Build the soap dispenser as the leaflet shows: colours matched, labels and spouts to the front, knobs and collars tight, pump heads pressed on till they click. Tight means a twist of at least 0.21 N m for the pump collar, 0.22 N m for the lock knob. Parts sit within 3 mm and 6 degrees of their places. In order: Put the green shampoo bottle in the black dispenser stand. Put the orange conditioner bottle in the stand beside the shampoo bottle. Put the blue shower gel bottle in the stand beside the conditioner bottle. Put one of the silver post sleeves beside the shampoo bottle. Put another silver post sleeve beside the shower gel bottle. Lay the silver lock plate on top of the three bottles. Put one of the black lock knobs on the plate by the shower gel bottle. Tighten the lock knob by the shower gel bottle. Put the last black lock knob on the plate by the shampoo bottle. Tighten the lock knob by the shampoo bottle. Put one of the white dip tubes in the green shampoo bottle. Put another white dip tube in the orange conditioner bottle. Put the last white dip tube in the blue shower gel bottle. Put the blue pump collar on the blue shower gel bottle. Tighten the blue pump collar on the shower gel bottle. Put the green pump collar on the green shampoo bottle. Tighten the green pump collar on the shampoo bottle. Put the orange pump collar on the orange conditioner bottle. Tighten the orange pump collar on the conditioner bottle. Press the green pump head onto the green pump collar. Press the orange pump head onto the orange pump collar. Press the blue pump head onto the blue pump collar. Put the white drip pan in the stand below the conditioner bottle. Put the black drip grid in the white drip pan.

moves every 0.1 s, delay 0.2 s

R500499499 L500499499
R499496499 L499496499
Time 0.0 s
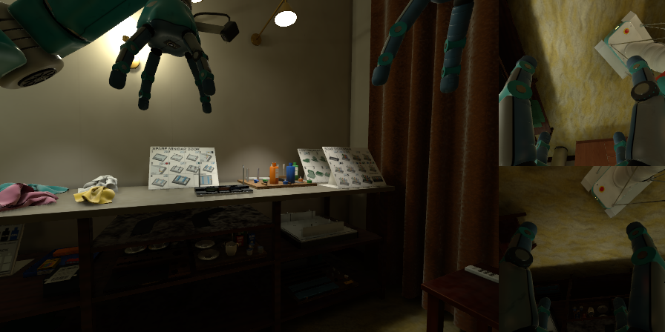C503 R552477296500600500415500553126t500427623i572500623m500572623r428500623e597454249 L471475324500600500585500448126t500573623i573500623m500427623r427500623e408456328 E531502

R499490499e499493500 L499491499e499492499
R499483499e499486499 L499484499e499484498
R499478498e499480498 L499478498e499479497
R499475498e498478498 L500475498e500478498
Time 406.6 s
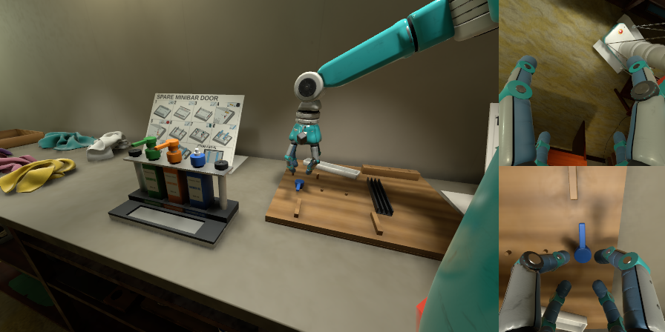C523 R539556380500600500460500592043t500472623i529500623m500528623r471500623e590468341 L399471221500600500570500572126t500573623i573500623m500427623r427500623e384450158 E454523

R499518500
R500515499
R500510499
R500505499
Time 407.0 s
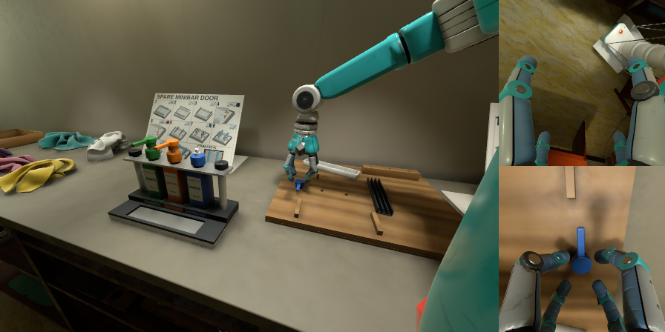C523 R538563380500600499459501591043t500472623i529500623m500528623r471500623e588473343 L399471221500600500570500572126t500573623i573500623m500427623r427500623e384450158 E454523

hold
hold
R501498500
Rt500504500i495500500m500495500r504500500
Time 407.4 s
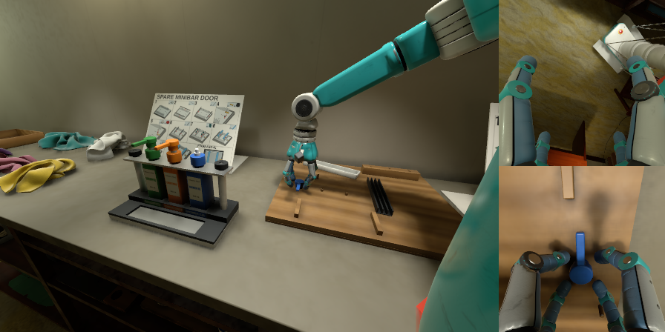C523 R538567380500600500459500591043t500472623i529500623m500528623r471500623e587475343 L399471221500600500570500572126t500573623i573500623m500427623r427500623e384450158 E454523

Rt500505500r505500500
Rt500505500i495500500m500495500r505500500
Rt500505500i495500500m500494500r505500500
Rt500505500i495500500m500495500r505500500
Rt500505500i495500500m500494500r505500500
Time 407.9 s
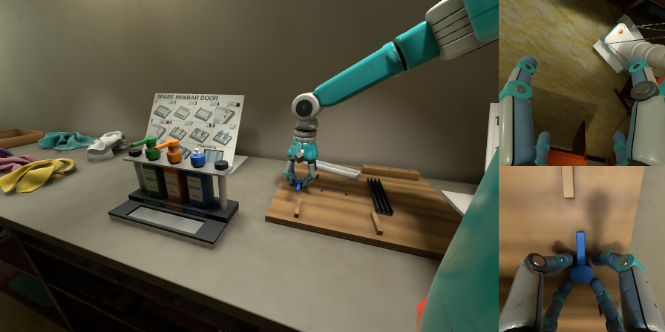C523 R538567380500600500459500591035t500476623i525500623m500524623r475500623e587475343 L399471221500600500570500572126t500573623i573500623m500427623r427500623e384450158 E454523

Rt500505500i494500500m500494500r505500500
Rt500503500i494500500m500494500r505500500
Rt500499500i499500500m500499500r505500500
Rt500508496i489500494m500488494r511500495
Rt500516492i478500488m500477487r521500488
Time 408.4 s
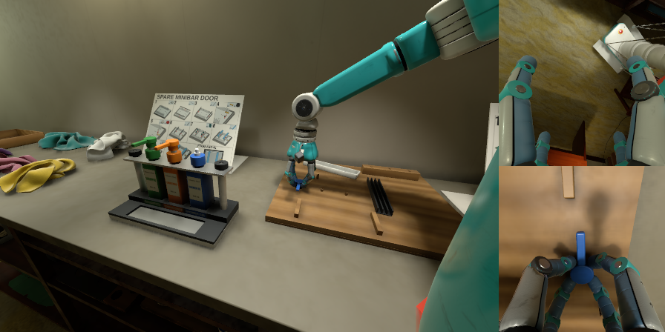C523 R538567380500600500459500591024t500481624i519500624m500519624r481500624e587475343 L399471221500600500570500572126t500573623i573500623m500427623r427500623e384450158 E454523

Rt500522488i471500481m500470480r528500481
hold
R500496499t500520488
R498486499r526500483
